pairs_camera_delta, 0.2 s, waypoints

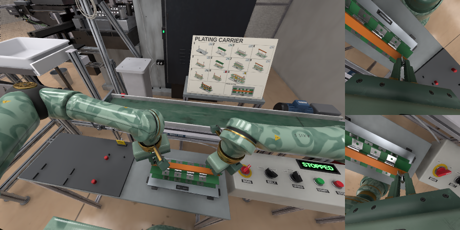R 160 195 451, -1 70 72, 87 -34 34, 13. L -66 170 475, 0 70 72, -95 22 -21, 10. Base. Head 9 46. Camera 1373, 0 -70 -72

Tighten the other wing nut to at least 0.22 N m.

R: position x=-1 y=+1 z=+0 rotation rx=+0.0 ry=+19.1 rz=+19.8 grip=-4 | L: position x=+0 y=-1 z=+1 rotation rx=+0.5 ry=+19.1 rz=+19.8 grip=-1 | base forward=+0 left=+0 turn_left=+0.0 | head pan=+0.3 tilt=-0.1
